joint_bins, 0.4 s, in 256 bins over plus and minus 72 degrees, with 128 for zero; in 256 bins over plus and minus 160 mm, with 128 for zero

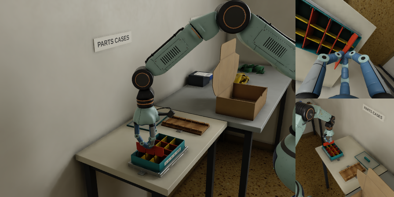R joints -31 39 84 1 53 -60, 452 310 94, -9 5 -99, 0 100 5, 0, tips 0 -9 146, 5 4 146, -5 4 146. Torso joints 264. Base. Camera -63 1074 626, 52 -78 -35, -84 -55 -3

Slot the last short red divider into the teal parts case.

128 130 128 128 126 128 55 128 128 128 128 128 128 128 128 128 128 128 128 128
